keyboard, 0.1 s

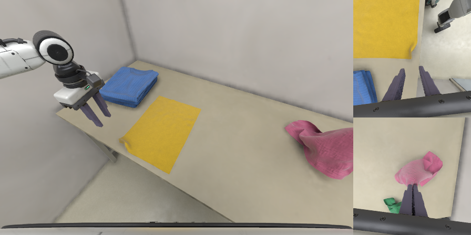R 609 292 200, 10 99 14, 60 -17 78, 3. L -284 385 317, 0 100 0, -28 0 -96, 40. Base. Head 0 50. Camera 1367, 0 77 64, 100 0 0

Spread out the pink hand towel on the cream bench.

R> a11 r14 s1 i1 z2
